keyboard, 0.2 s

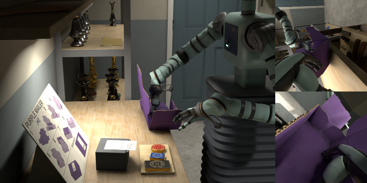R 83 639 1613, -8 100 -1, -17 -2 -99, 81, tips 13 -9 102, 18 89 104, 3 90 105. L 170 571 1344, -77 64 -8, 12 2 -99, 60, tips 13 -3 105, 18 -75 105, 4 -75 105. Base. Camera 1452, 0 30 95, 100 0 0

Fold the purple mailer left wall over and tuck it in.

L> a12 r19 w21 l5 x1
